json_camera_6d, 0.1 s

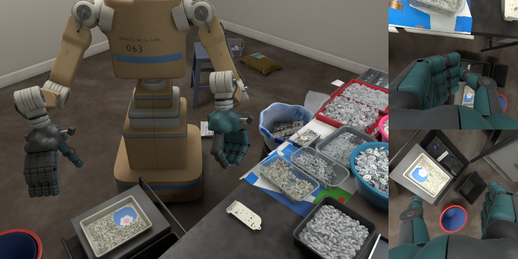R -448 151 1030, 23 92 31, -24 36 -90, 156, tips 0 -96 181, 43 93 184, 14 93 184, -14 93 184, -43 93 184. L 119 103 1057, 10 97 21, -68 22 -70, 0, tips 0 22 181, 43 5 172, 14 5 172, -14 5 172, -43 5 172. Camera 1457, 0 -78 -63
{"right": {"position": [-0.448, 0.151, 1.030], "rotation": [0.944, -0.133, -0.303, -0.238, 0.363, -0.901], "gripper": 0.156, "thumb": [0.000, -0.096, 0.181], "index": [0.043, 0.093, 0.184], "middle": [0.014, 0.093, 0.184], "ring": [-0.014, 0.093, 0.184], "little": [-0.043, 0.093, 0.184]}, "left": {"position": [0.119, 0.103, 1.057], "rotation": [0.724, 0.073, -0.686, -0.682, 0.222, -0.697], "gripper": 0.000, "thumb": [0.000, 0.022, 0.181], "index": [0.043, 0.005, 0.172], "middle": [0.014, 0.005, 0.172], "ring": [-0.014, 0.005, 0.172], "little": [-0.043, 0.005, 0.172]}}

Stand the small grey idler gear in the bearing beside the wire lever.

{"right": {"position": [-0.448, 0.151, 1.030], "rotation": [0.944, -0.133, -0.303, -0.238, 0.363, -0.901], "gripper": 0.156, "thumb": [0.000, -0.096, 0.181], "index": [0.043, 0.093, 0.184], "middle": [0.014, 0.093, 0.184], "ring": [-0.014, 0.093, 0.184], "little": [-0.043, 0.093, 0.184]}, "left": {"position": [0.116, 0.092, 1.007], "rotation": [0.712, 0.085, -0.697, -0.697, 0.201, -0.688], "gripper": 0.000, "thumb": [0.000, 0.019, 0.180], "index": [0.043, 0.005, 0.172], "middle": [0.014, 0.005, 0.172], "ring": [-0.014, 0.005, 0.172], "little": [-0.043, 0.005, 0.172]}}
